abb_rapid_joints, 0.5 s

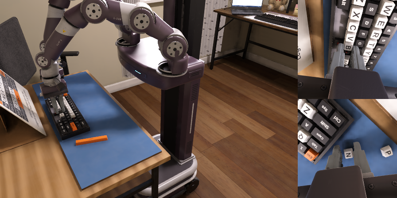R joints 7 34 29 95 43 19 -98, 476 -187 792, 16 21 -96, 77 -63 -1, 25. L joints -27 49 15 74 -8 44 -58, 494 -11 811, 1 10 -99, -100 2 0, 16. Torso joints 646. Base. Camera 623 906 1399, -45 -71 -54, -84 54 -1
T_ROB_R: MoveAbsJ [6.6,33.7,28.7,95.0,43.1,19.3,-97.6], vmax, fine, tool0;
T_ROB_R: g_MoveTo 24.7;
T_ROB_L: MoveAbsJ [-27.3,49.0,15.2,73.9,-7.7,44.5,-58.2], vmax, fine, tool0;
T_ROB_L: g_MoveTo 15.5;
Set_torso [646.3];
Set_base [0.0,0.0,0.0];

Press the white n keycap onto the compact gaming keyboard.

T_ROB_R: MoveAbsJ [6.6,33.6,26.6,96.8,42.4,19.6,-97.0], vmax, fine, tool0;
T_ROB_R: g_MoveTo 11.7;
T_ROB_L: MoveAbsJ [-27.0,46.7,17.0,74.2,-7.8,44.4,-57.5], vmax, fine, tool0;
T_ROB_L: g_MoveTo 24.9;
Set_base [0.2,-0.1,0.0];
